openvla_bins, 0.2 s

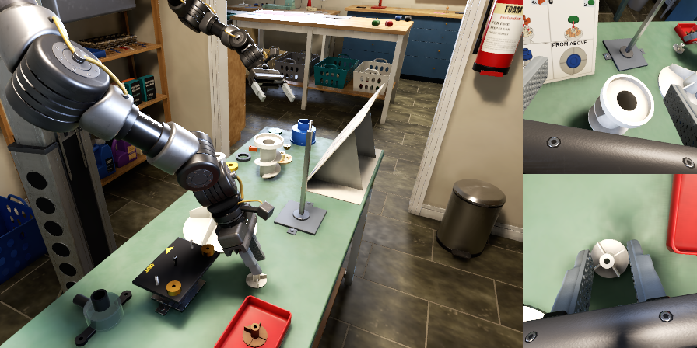R -9 191 763, 40 83 39, -18 49 -85, 33. L 53 -256 1172, 41 78 -48, -83 10 -54, 110. Base. Camera 1356, 2 -86 -51

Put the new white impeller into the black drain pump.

128 130 134 128 124 129 76 128 128 128 128 128 128 255 128 128 128
